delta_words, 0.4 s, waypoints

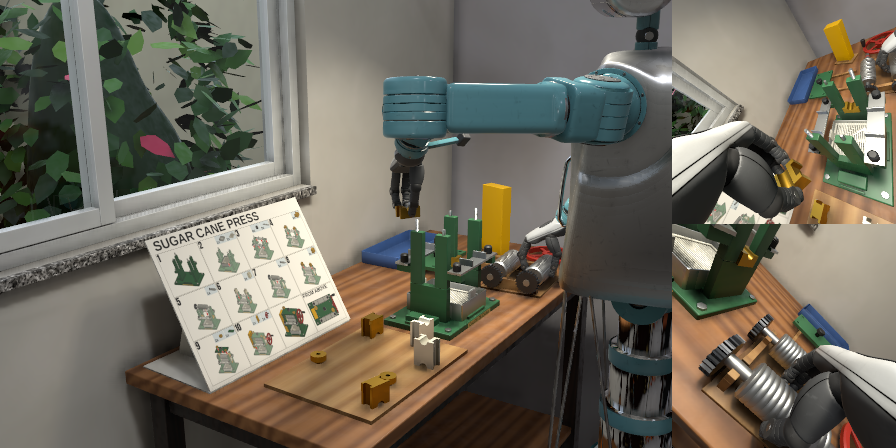R 485 605 1769, 1 100 0, -84 1 54, 42, tips 15 18 124, 22 75 125, 4 76 125. L 136 367 1472, 1 100 -5, 29 -6 -95, 22, tips 15 -29 124, 22 -66 125, 4 -66 126. Base. Camera 647, -1 26 97, 100 2 0

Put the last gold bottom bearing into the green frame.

R right 0 close 15t504545482i498470490m501483495 L right 34 up 21 away 47 cw 26 close 15t501483495i499510497m500507498 B500500500
